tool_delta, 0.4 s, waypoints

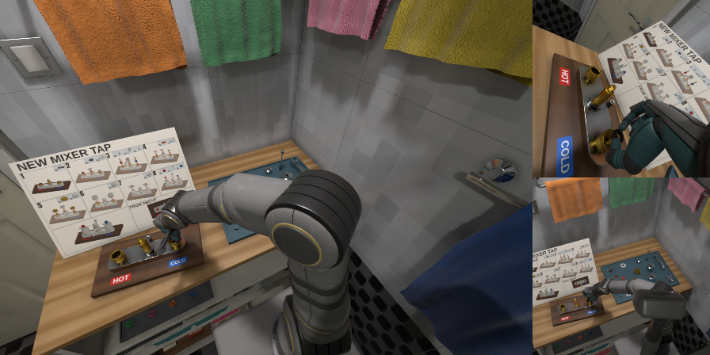R -273 547 326, 0 100 0, -84 0 54, 8, tips 15 24 90, 15 52 92, 6 37 55. Base. Camera 624, 0 69 72, 100 0 0

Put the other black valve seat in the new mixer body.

R500500514500500499492t500502498i500497498m500500501 B500500500
